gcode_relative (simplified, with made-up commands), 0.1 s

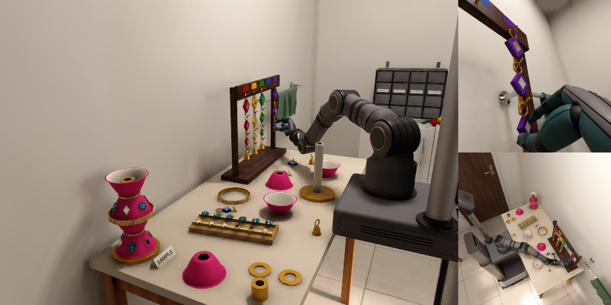R 577 -456 153, 97 -20 -15, -6 -76 64, 10, tips 13 23 104, 13 54 106, 6 38 55. Base. Camera 17 1027 537, 46 -83 -31, -88 -47 -3

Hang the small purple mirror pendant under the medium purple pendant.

G91 G1 X-4.9 Y0.3 Z5.1 A-0.2 B0.0 C0.5 S13.4
M100 (thumb) 0.0 -1.7 0.1
M100 (index) 0.3 1.1 0.1
